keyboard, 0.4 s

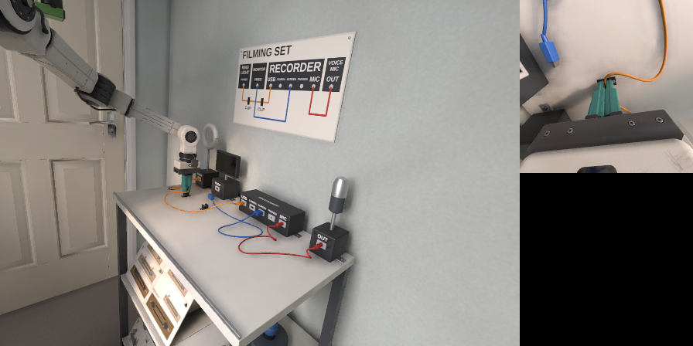R -267 351 963, 0 100 0, -73 0 -68, 3. Base. Camera 383, 3 25 97, 99 -12 0

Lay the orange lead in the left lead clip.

> d14 r1 s16 e11
